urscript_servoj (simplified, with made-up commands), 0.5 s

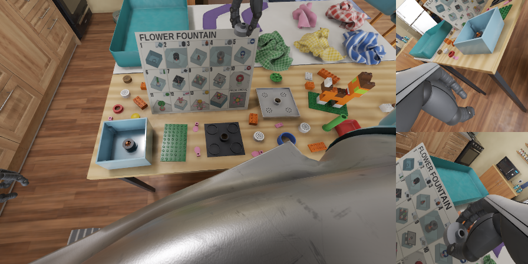R joints 84 72 -63 109 74 -73 28, 509 -350 303, 0 0 -100, 99 16 0, 39, tips 14 19 124, 23 73 125, 5 73 125. L joints 48 91 -69 104 120 -37 -60, 381 419 103, 0 0 -100, -64 77 0, 10, tips 15 -29 124, 15 -64 126, 7 -43 74. Torso joints 336. Base. Camera 116 -26 571, 42 -19 -89, -41 -91 0
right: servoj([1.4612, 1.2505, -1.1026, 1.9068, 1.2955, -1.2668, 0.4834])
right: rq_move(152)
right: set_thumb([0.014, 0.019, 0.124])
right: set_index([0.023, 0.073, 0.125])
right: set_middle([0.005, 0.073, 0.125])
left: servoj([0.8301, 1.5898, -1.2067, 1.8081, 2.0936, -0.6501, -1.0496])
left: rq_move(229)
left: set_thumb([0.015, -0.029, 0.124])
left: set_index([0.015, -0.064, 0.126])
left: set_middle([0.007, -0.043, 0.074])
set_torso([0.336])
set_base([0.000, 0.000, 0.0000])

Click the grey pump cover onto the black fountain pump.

right: servoj([1.4002, 1.0356, -1.1638, 2.1233, 1.0426, -1.3702, 0.8863])
right: rq_move(192)
right: set_thumb([0.017, 0.058, 0.110])
right: set_index([0.022, 0.053, 0.119])
right: set_middle([0.005, 0.053, 0.118])
left: servoj([0.8305, 1.5901, -1.2065, 1.8079, 2.0948, -0.6504, -1.0504])
left: rq_move(227)
left: set_index([0.016, -0.065, 0.126])
